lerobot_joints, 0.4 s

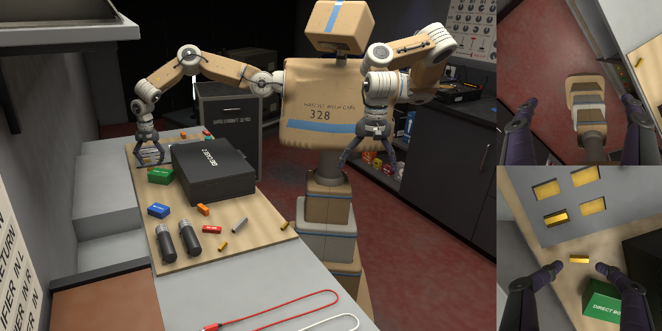R joints 18 111 -63 74 -50 31 -28, 118 -733 54, 1 0 -100, -15 99 0, 50, tips 0 -33 146, 0 33 146. L joints 132 -6 -119 76 -67 48 -99, 405 59 228, 0 0 -100, 0 -100 0, 126, tips 0 75 146, 0 -74 147. Torso joints 510. Base. Camera 1357 -148 686, -89 -13 -45, -14 99 -1
{"right_j1.pos": 18.0, "right_j2.pos": 111.4, "right_j3.pos": -63.4, "right_j4.pos": 74.1, "right_j5.pos": -49.9, "right_j6.pos": 31.3, "right_j7.pos": -27.8, "right_grip.pos": 39, "right_thumb_x.pos": 0.0, "right_thumb_y.pos": -33.3, "right_thumb_z.pos": 145.9, "right_index_x.pos": 0.0, "right_index_y.pos": 33.0, "right_index_z.pos": 146.2, "left_j1.pos": 132.4, "left_j2.pos": -6.3, "left_j3.pos": -119.1, "left_j4.pos": 76.0, "left_j5.pos": -67.3, "left_j6.pos": 47.8, "left_j7.pos": -98.8, "left_grip.pos": 100, "left_thumb_x.pos": 0.0, "left_thumb_y.pos": 74.6, "left_thumb_z.pos": 146.0, "left_index_x.pos": 0.0, "left_index_y.pos": -74.0, "left_index_z.pos": 146.6, "t1.pos": 509.6, "forward.pos": 0.0, "left.pos": 0.0, "turn_left.pos": 0.0}

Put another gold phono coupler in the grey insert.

{"right_j1.pos": 18.5, "right_j2.pos": 108.8, "right_j3.pos": -65.5, "right_j4.pos": 73.3, "right_j5.pos": -47.6, "right_j6.pos": 29.6, "right_j7.pos": -27.1, "right_grip.pos": 39, "right_thumb_x.pos": 0.0, "right_thumb_y.pos": -33.2, "right_thumb_z.pos": 145.9, "right_index_x.pos": 0.0, "right_index_y.pos": 33.7, "right_index_z.pos": 146.2, "left_j1.pos": 132.4, "left_j2.pos": -6.2, "left_j3.pos": -119.1, "left_j4.pos": 76.1, "left_j5.pos": -67.4, "left_j6.pos": 47.7, "left_j7.pos": -98.8, "left_grip.pos": 100, "left_thumb_x.pos": 0.0, "left_thumb_y.pos": 74.6, "left_thumb_z.pos": 146.0, "left_index_x.pos": 0.0, "left_index_y.pos": -74.0, "left_index_z.pos": 146.6, "t1.pos": 509.6, "forward.pos": -0.1, "left.pos": -0.3, "turn_left.pos": 0.0}
